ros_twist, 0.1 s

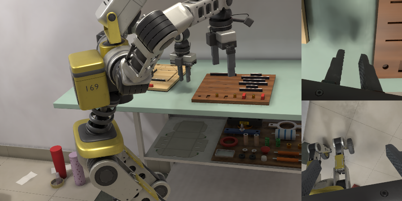R 330 -280 326, 0 0 -100, 0 -100 0, 110. L 374 286 74, 0 0 -100, 65 -76 -1, 25. Base. Camera -159 -1466 811, 18 89 -41, 96 -25 -12

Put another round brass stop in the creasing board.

right_twist: {linear: {x: 0.000, y: 0.000, z: 0.000}, angular: {x: 0.00, y: 0.00, z: 0.00}}
right_gripper: {position: 0.110}
left_twist: {linear: {x: 0.183, y: -0.189, z: 0.001}, angular: {x: 0.00, y: 0.00, z: 0.00}}
left_gripper: {position: 0.025}
cmd_vel: {linear: {x: 0.000, y: 0.000}, angular: {z: 0.00}}
